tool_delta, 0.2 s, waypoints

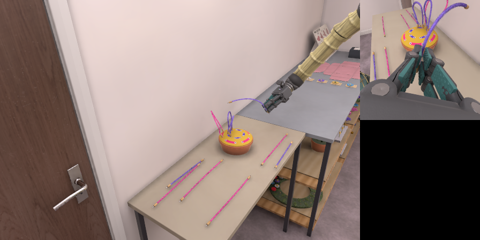R 423 682 1339, -77 43 -47, -36 32 88, 7. Base. Camera 847, -4 48 88, 100 8 0

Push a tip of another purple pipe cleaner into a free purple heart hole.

R526491551494544468493 B500500500
